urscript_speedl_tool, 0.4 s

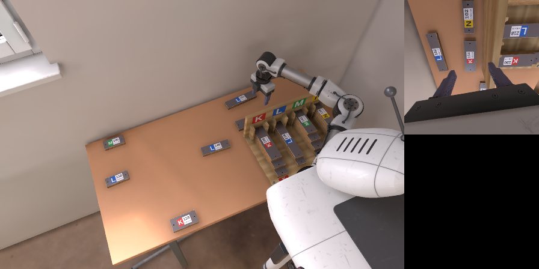R 222 1113 912, 1 100 0, 55 0 -83, 74. Base. Camera 1322, -4 84 54, 100 5 0

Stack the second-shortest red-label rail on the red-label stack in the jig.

speedl(in_tool([-0.039, -0.042, 0.084, -0.01, -0.01, 0.33]), a=5)
rq_move(83)
set_base([0.000, 0.000, 0.000])
